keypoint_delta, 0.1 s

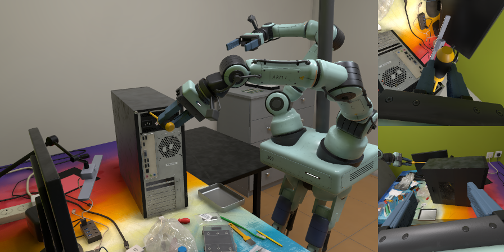R 209 73 1380, -74 26 -62, -64 -2 77, 94. L -69 232 802, -79 59 15, -61 -74 -27, 26. Camera 618, -1 29 96, 100 4 0

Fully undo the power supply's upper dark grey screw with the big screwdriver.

R501500500 L519527510489465494449433476
